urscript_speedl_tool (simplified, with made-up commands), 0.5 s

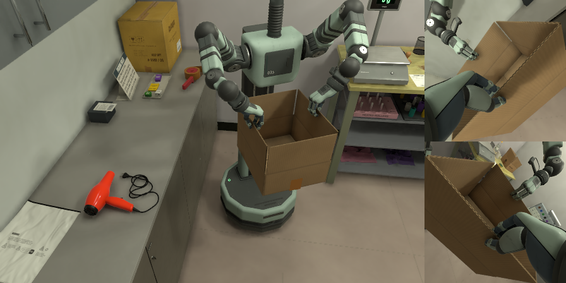R 118 737 960, 0 100 0, 96 0 27, 0, tips 12 31 104, 17 43 105, 3 44 104, -11 43 103. L 367 737 1035, 0 100 1, 96 0 27, 0, tips 14 -32 104, 19 -43 106, 4 -44 105, -10 -44 102. Base. Camera 1895, -3 64 76, 100 4 0

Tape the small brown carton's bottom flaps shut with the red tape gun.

right: speedl(in_tool([0.000, 0.001, 0.000, 0.00, 0.00, 0.00]), a=5)
right: rq_move(255)
right: set_thumb([0.000, 0.000, 0.000])
right: set_index([0.000, 0.000, 0.000])
right: set_middle([0.000, 0.000, 0.000])
right: set_ring([0.000, 0.000, 0.000])
left: speedl(in_tool([-0.001, 0.001, 0.000, 0.00, 0.00, 0.00]), a=5)
left: rq_move(255)
left: set_thumb([0.000, 0.000, 0.000])
left: set_index([0.000, 0.000, 0.000])
left: set_middle([0.000, 0.000, 0.000])
left: set_ring([0.000, 0.000, 0.000])
set_base([0.073, 0.004, -0.469])
